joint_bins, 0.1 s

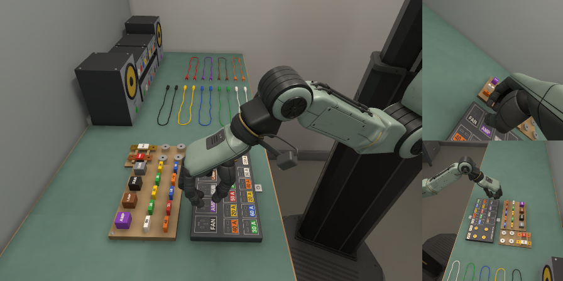R joints 53 5 113 -6 -82 11, 392 -414 104, 1 1 -100, 43 -90 -1, 15, tips 19 39 148, 30 73 150, 8 73 150, -13 49 80. Torso joints 754. Base. Camera 692 -286 525, -72 -29 -63, -39 92 2

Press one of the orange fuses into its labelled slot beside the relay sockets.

128 128 128 128 129 128 34 128 128 128 128 128 128 128 128 128 128 128 128 128 128 128 128
